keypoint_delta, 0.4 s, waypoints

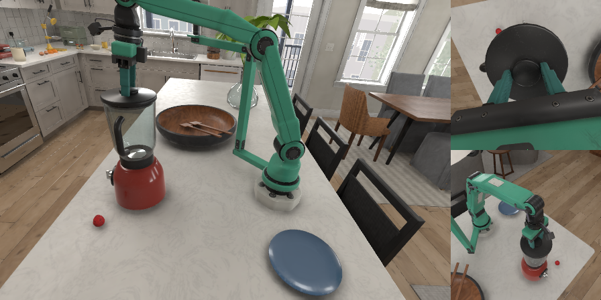R -252 196 636, -11 99 -1, -9 0 100, 51. Camera 585, 4 50 86, 100 -9 0

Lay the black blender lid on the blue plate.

R549457479501499512497499486
